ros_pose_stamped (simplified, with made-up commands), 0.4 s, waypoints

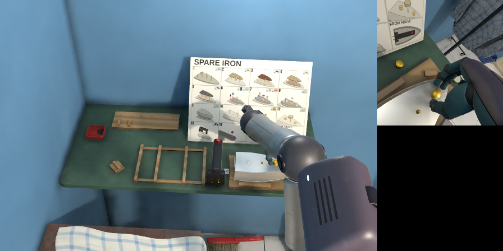R 386 -271 921, 0 1 -100, -39 -92 -1, 26, tips 15 26 124, 24 68 125, 6 68 125, -10 40 66, -21 39 59. Base. Camera -202 623 2014, 56 -48 -67, -66 -75 0
pose: {position: {x: 0.3865, y: -0.2707, z: 0.9211}, orientation: {x: -0.980, y: 0.200, z: -0.001, w: 0.004}}
gripper: {position: 0.0264}
thumb: {thumb_x: 0.0150, thumb_y: 0.0262, thumb_z: 0.1245}
index: {index_x: 0.0238, index_y: 0.0675, index_z: 0.1252}
middle: {middle_x: 0.0059, middle_y: 0.0677, middle_z: 0.1251}
ring: {ring_x: -0.0100, ring_y: 0.0400, ring_z: 0.0662}
little: {little_x: -0.0211, little_y: 0.0390, little_z: 0.0594}
base: {forward: 0.0000, left: 0.0000, turn_left: 0.000}

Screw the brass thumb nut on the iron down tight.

pose: {position: {x: 0.3866, y: -0.2693, z: 0.9218}, orientation: {x: -0.974, y: -0.228, z: -0.003, w: 0.000}}
gripper: {position: 0.0269}
thumb: {thumb_x: 0.0148, thumb_y: 0.0255, thumb_z: 0.1240}
index: {index_x: 0.0238, index_y: 0.0668, index_z: 0.1252}
middle: {middle_x: 0.0058, middle_y: 0.0677, middle_z: 0.1251}
ring: {ring_x: -0.0100, ring_y: 0.0401, ring_z: 0.0662}
little: {little_x: -0.0208, little_y: 0.0389, little_z: 0.0594}
base: {forward: -0.0001, left: 0.0000, turn_left: 0.000}
